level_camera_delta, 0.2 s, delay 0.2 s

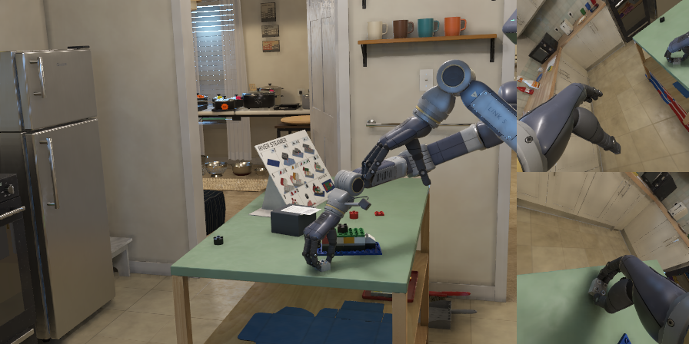R 149 604 1632, 0 100 -1, -87 0 -50, 26, tips 15 26 124, 24 67 125, 6 67 125, -10 40 61, -21 39 55. L 274 290 1248, 0 100 0, 98 0 -21, 96, tips 15 12 123, 21 -106 124, 4 -106 125, -13 -107 122, -28 -104 102. Base. Camera 1426, -1 20 98, 100 5 0

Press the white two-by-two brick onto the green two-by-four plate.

R510466512500488500485t503529489i498483495m500486495r500500496l500500498 L500500500 B500500500
